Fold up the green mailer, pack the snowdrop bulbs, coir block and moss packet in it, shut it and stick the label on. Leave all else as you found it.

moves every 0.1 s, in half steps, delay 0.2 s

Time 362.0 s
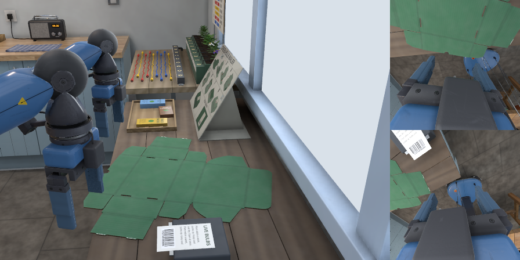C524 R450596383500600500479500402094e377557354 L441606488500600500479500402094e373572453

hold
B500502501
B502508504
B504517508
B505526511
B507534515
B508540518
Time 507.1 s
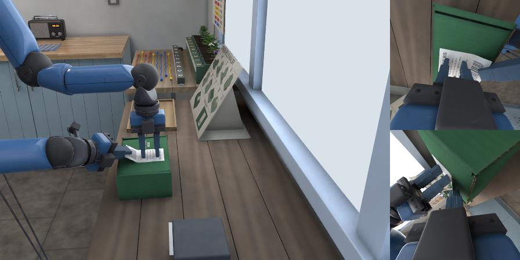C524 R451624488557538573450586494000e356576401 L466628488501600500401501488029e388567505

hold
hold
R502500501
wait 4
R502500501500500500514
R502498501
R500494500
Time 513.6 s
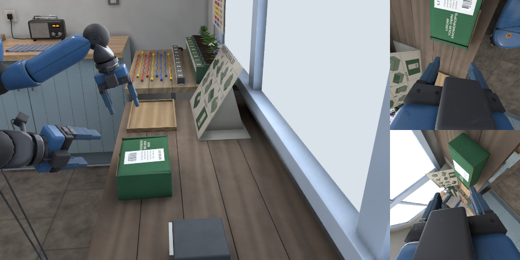C524 R436602449557537573450587494070e324568406 L444605524527596503404527489071e354576514

hold
hold
hold
hold
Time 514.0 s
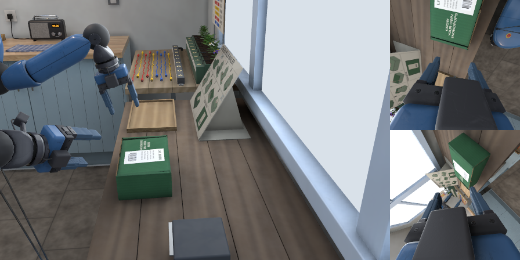C524 R436602449557537573450587494070e324568406 L444605524527596503404527489071e354576514

done
